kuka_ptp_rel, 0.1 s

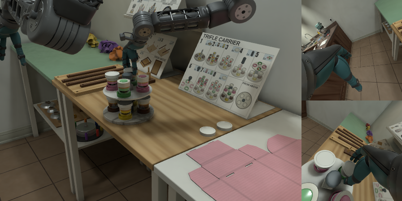R joints -4 29 -34 106 -15 -76 79, 421 -237 174, 0 0 -100, 82 -57 0, 66, tips 16 5 124, 24 86 125, 6 86 125, -10 43 57. L joints 28 15 -32 82 9 -66 31, 632 148 282, 0 0 -100, -100 0 0, 96, tips 15 12 123, 21 -106 124, 4 -106 125, -13 -107 122. Torso joints 767. Base. Camera -246 750 551, 46 -79 -40, -87 -50 -1

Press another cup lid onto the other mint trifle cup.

R: PTP_REL {A1 -0.51, A2 -0.07, A3 0.55, A4 1.76, A5 -0.19, A6 -2.01, A7 0.27}
R: GRIP(77.5)
R: SET_index({index_x 0.0, index_y -1.0, index_z 0.0})
R: SET_ring({ring_x 0.0, ring_y -0.7, ring_z 1.3})
